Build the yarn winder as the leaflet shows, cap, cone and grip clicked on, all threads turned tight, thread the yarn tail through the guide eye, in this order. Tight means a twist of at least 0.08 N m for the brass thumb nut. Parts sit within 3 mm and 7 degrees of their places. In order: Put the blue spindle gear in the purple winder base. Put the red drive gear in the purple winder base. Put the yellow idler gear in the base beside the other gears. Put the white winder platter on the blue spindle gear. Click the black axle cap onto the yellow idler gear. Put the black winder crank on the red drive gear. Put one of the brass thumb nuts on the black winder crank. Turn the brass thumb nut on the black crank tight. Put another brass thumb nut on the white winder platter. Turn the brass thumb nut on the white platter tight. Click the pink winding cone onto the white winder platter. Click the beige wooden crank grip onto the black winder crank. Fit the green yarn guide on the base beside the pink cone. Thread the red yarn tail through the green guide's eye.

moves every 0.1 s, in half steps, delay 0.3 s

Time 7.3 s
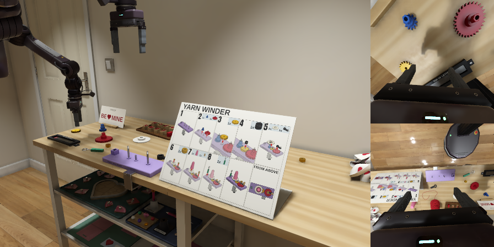C516 R448509493500600500417500555110e392429441 L351604609500600500520500402084e292487605

B512531495
B509524496
B506517498
B503509499
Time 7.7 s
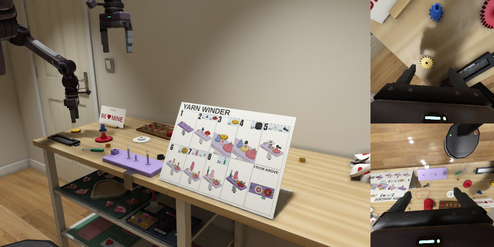C516 R435509507500600500418500557110e379429456 L341604625500600500518500402084e282487623

hold
hold
hold
hold
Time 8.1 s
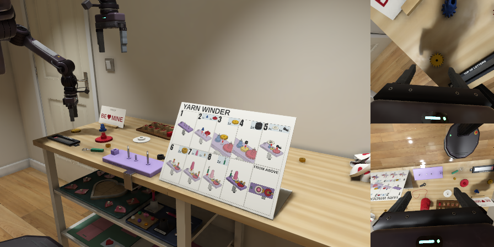C516 R430509513500600500418500558110e373429462 L337604632500600500517500402084e278487630

hold
hold
hold
hold
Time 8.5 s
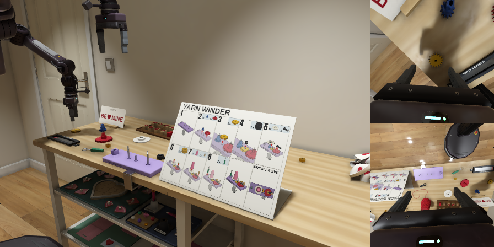C516 R431509512500600500418500558110e373429462 L338603631500600500517500402084e278487630

hold
hold
hold
R496502499500498500500
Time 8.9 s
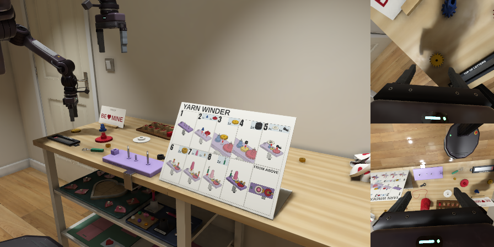C516 R431509512500600500418500558110e373429462 L337604631500600500517500402084e278487630

R497508494501496501500
R500516492504492501500e514516488
R501526487507488501500e517526481
R499536486509484502500e519534476
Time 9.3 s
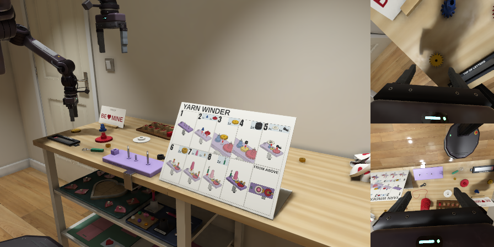C516 R431509512500600500418500557110e373429462 L337604631500600500517500402084e278487630

R499546489509480502500e523542475
R495556493510474504500e527548473
R492566500511470502500e530556473
R486574509511464502500e534566474
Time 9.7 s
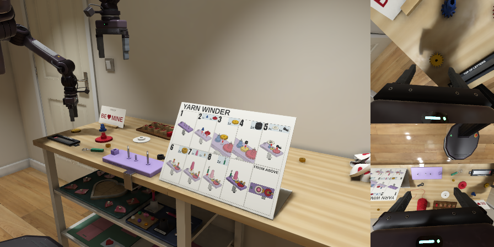C516 R432517510497600505412495548110e377437456 L337604631500600500517500402084e278487630

R478580521514458502500e537576480
R473586535517454502500e539582487
R466588550516448501500e544588496
R456586563515442498500e546592506
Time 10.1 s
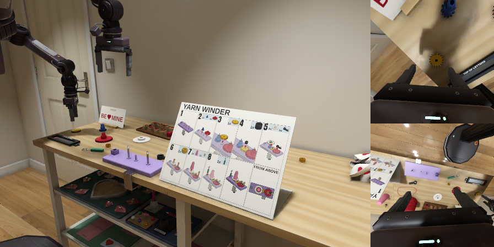C516 R431530510493599512404490527110e381447451 L337603631500600500517500402084e278487630

R446582578518438495500e545592519
R439576591519432493500e547590532
R431566600519426491500e548584549
R425556607519422485500e546580560
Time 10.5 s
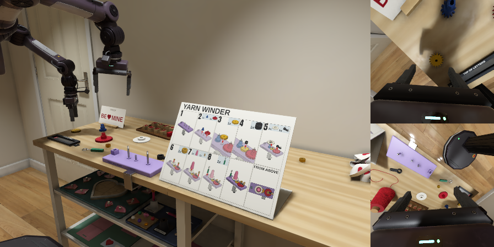C516 R422553523485597521403489480110e392470450 L337604631500600500517500402084e278487630

R419546610519420482500e543572571
R415534609519418479500e540558582
R416522605520416475500e534544587
R416514596518416474500e530530595
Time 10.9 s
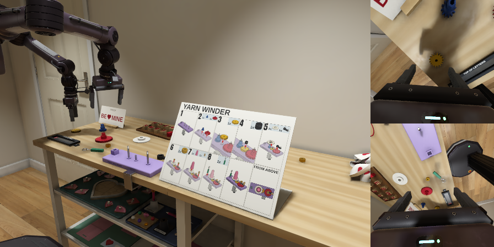C516 R409566543480595524425501434110e400484458 L337604631500600500517500402084e278487630

R418506588517418469500e525516598
R423500579517420467500e518508597
R430498569514424467500e512500594
R439496558512428465500e506490592
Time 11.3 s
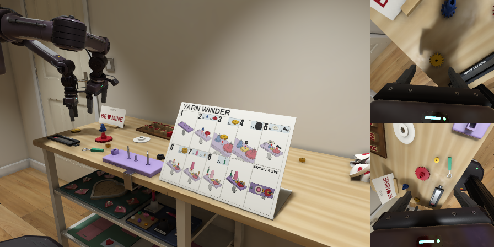C516 R391572567480595524482521404110e408494477 L337604631500600500517500402084e278487630

R447492549510432466500e503484583
R454490542508438467500e497482578
R462490533507446468500e494476570
R470492527506452470500e490478561
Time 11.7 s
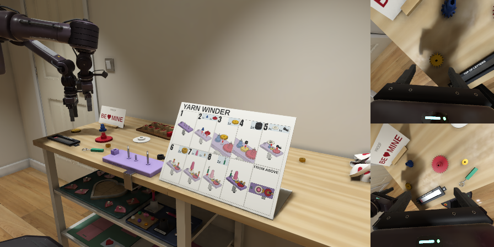C516 R375572585492596526552526419110e410492503 L337604631500600500517500402084e278487630

R477492522504458474500e488480552
R482494516503466479500e489480542
R488494511503474481500e492486530
R490494508504482487500e495488520
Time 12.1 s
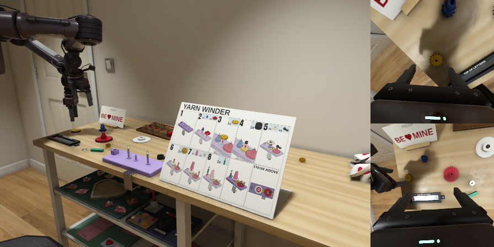C516 R368571592504595530585513449110e409487516 L337603631500600500517500402084e278487630

R494496503501490493500
hold
hold
hold
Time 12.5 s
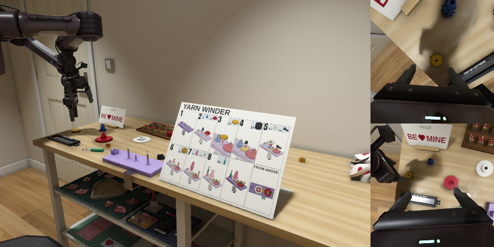C516 R365570595510594533594503465110e408484521 L337604631500600500517500402084e278487630

hold
R496498499
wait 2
R497498497
hold
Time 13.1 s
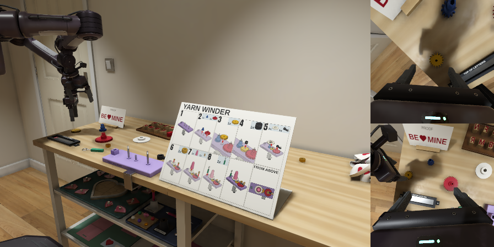C516 R365570595510594533594502466110e407484521 L337604631500600500517500402084e278487630

hold
R505514518501500499491 L499520499
R510534539504500498474 L501540499
R514552559506500497500 L504544498
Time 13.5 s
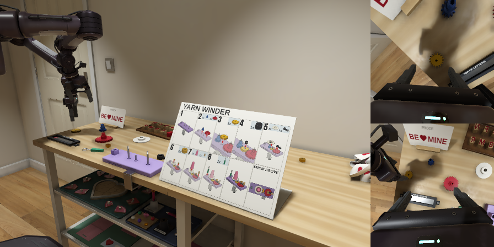C516 R365570595510594533594502466110e407484521 L337604631500600500517500402084e278487630

R521562575507500495464 L506538500e512540487
R523568582508500497500 L501522499e505530491
R523566585508500497476 Le500516497
R523564585510500495500 L496498499
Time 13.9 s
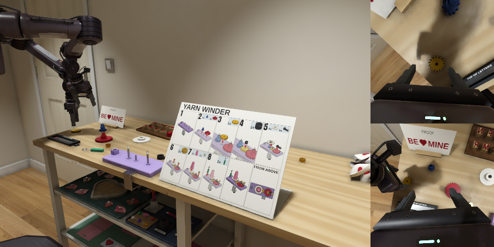C516 R368579605512593535594501466082e406488525 L338612631500600500517500402084e280493628

R523562585510500495493
R521564570508500497500
R515566552507500495500
R507558528
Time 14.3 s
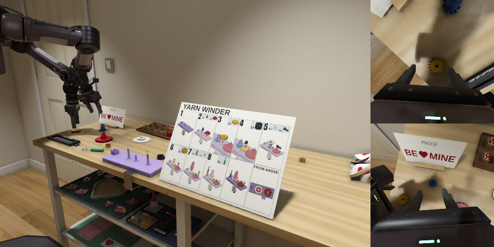C516 R374594624514590541594501466046e399497536 L338614631500600500517500402084e280497628

R499544507503500500500
R499522499
hold
hold
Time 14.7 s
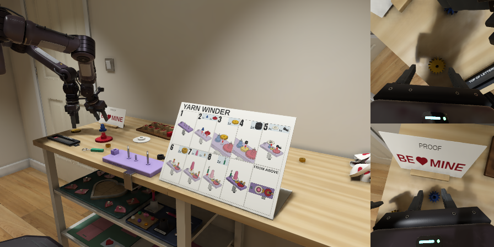C516 R377608634516589543594499465046e391505544 L338614631500600500517500402084e280497628

hold
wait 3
L497496497
hold
hold
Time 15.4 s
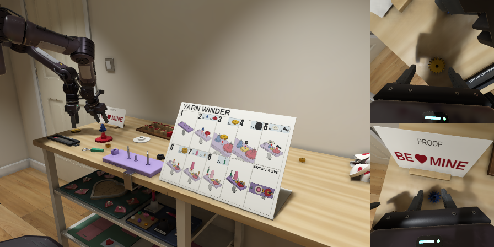C516 R377610634516588544594500465046e391507544 L338614631500600500517500402084e280497628

hold
R498504487480482504488
R496510478461468508486
R498516482466474507500
R497526489481484507500
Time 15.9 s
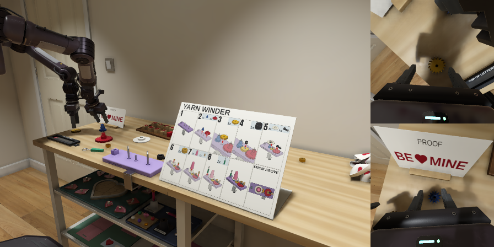C516 R377610634516588544594500465046e391507544 L338613631500600500517500402084e280496628

R498520493492492503500
R498506496499498499471 L498498496
R500498497501500499500
hold
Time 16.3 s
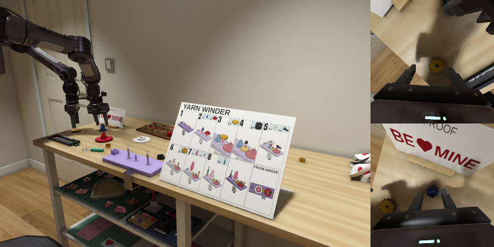C516 R377614631504597525599500484038e384506551 L338613631500600500517500402084e280496628

hold
hold
hold
R498498496500500500510
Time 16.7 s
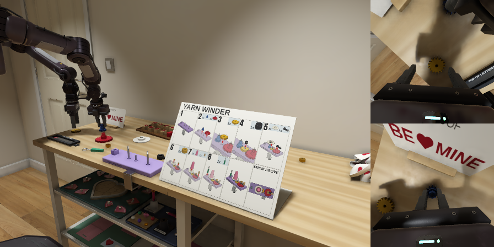C516 R377615631504597524599500485024e384507551 L338613631500600500517500402084e280496628

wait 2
R499496499
R499488499
R499474499
R500472497500500500513
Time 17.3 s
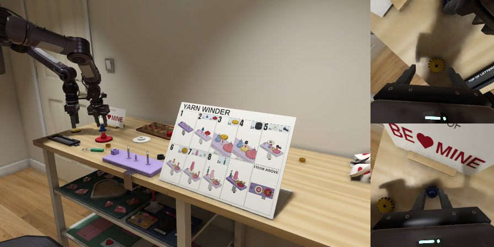C516 R377615631504597524599500485034e384507551 L338613631500600500517500402084e280496628

R498482496
R498492496499502501500
hold
R499498499500500500500
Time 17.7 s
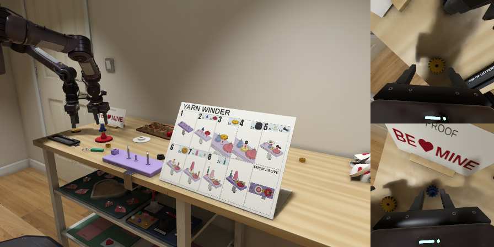C516 R377611631504597524599500485047e385505550 L338613631500600500517500402084e280496628

hold
hold
R498502496500510500486 L498498490500490500500
R497508494501520499500 L499500483500480500500
R497518494501516499500 L498500482501476501500
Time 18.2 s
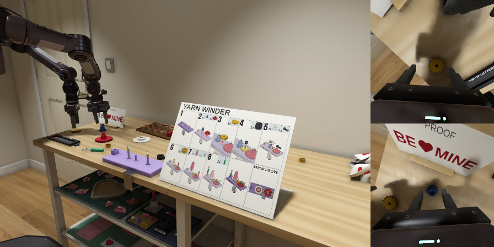C516 R377610631504597524599500484047e385504551 L338613631500600500517500402084e280496628

R497522497 L498498485501480501500
R499516499 L498498490500488500500
L498500496
hold
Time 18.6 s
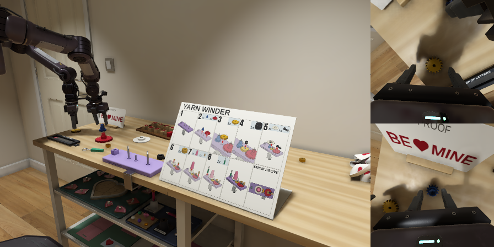C516 R377612630506597524597500475047e385506551 L338614629500600500529500404084e279498628

R500498497500500500476 L499498499
hold
hold
hold
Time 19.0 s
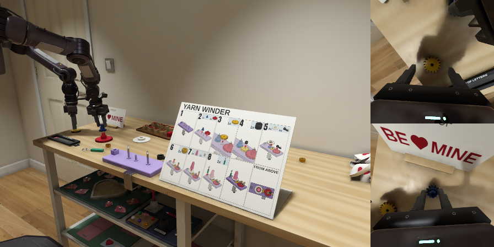C516 R376615631507597524597500474026e383508551 L338614627500600500534500406084e279498628

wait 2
R500476494499504501500
R505452486497510503500e519470493
R522442458497530506500
R537446426495550509500
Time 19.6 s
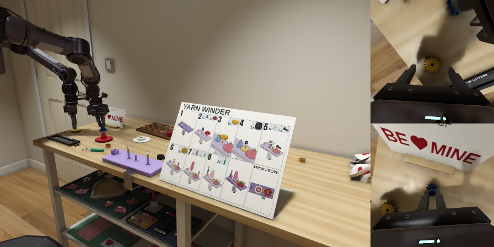C516 R377614630506597523597500474016e384507551 L338614628500600500534500406084e279498628

R548452406492558512500
R551460398492560512500
R554470395492562509500
R554474395492564506500
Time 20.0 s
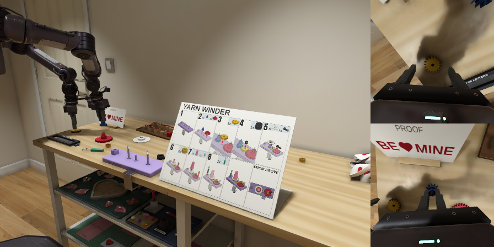C516 R381604622507598520588503453016e393501543 L338614628500600500534500406084e279498628

R554476395490564505500
R553478394490562505500e526486426
R553480394492562503500e520484430
R554480395493562502500
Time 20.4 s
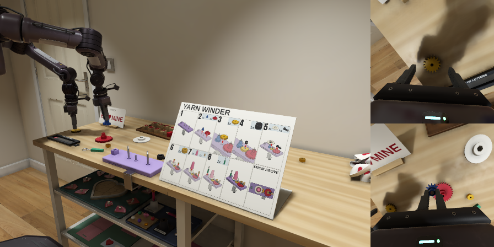C516 R395596596508599510551504414016e406498520 L338614627500600500534500406084e279498628

R554482395493562499500
R553484394493564496500
R553486394493564496500
R553486394493562496500
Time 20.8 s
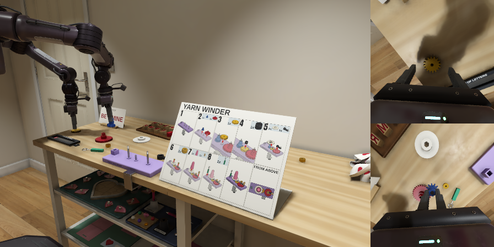C516 R408591573508600500505500400016e410495502 L338614627500600500534500406084e279498628

R553488394494562495500
R554488395494562492500
R554490395492562490500
R551494395494560489500
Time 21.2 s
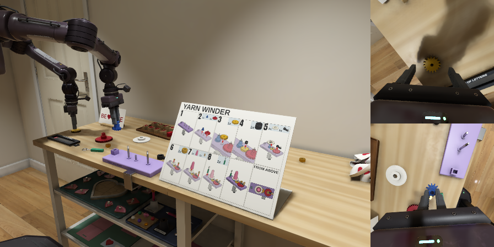C516 R419589552509599492463496407016e410493489 L338614627500600500534500406084e279498628

R547502403494556489500
R543512417495550490500
R524528449497532492500
R507534480498514496500
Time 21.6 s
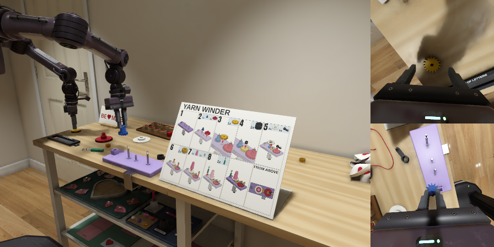C516 R432587525510598482420497439016e406490472 L338614627500600500534500406084e279498628

R500522497499506499500
R496506502
hold
hold
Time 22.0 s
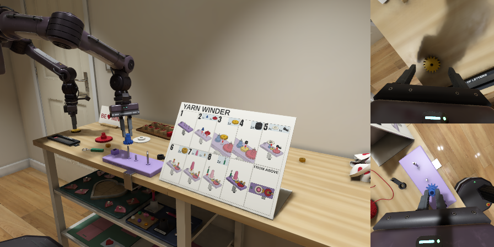C516 R437593516510597478409499457016e406491471 L338614627500600500534500406084e279498628

hold
hold
hold
hold
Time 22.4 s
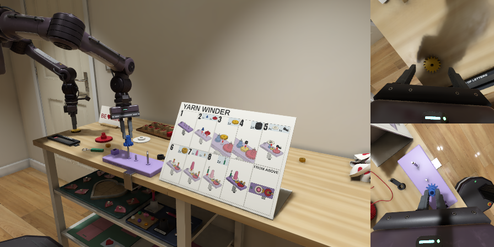C516 R437594516510597478409499458016e406491472 L338614627500600500534500406084e279498628

R497496500
hold
hold
R497498500
R496500502
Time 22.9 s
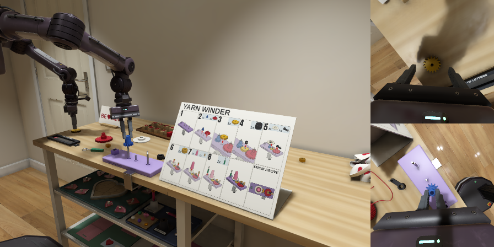C516 R437594516509597478409499458016e406491472 L338614627500600500534500406084e279498628

R493502505501498499500
R492504506
R493506505
R496508502
R497510500e505498512
R497508500
